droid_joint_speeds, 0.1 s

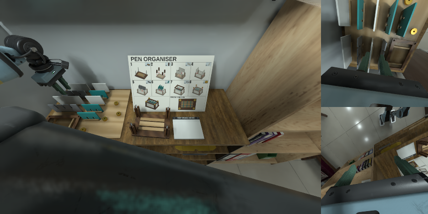R joints 17 120 29 130 -50 89 -132, 290 -320 359, 0 0 -100, 0 100 0, 110. L joints 90 85 -74 89 -92 89 -75, 405 588 148, 0 1 -100, -98 -19 0, 28. Torso joints 472. Base. Head 15 53. Camera 140 19 543, 58 15 -80, 26 -97 0

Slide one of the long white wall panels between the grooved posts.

[0.00, 0.00, 0.00, 0.00, 0.00, 0.00, 0.00, 0.00, 0.01, -0.12, 0.03, -0.40, 0.00, 0.08, -0.08, 0.75, 0.000, 0.000, 0.000, 0.00, 0.00, 0.00]
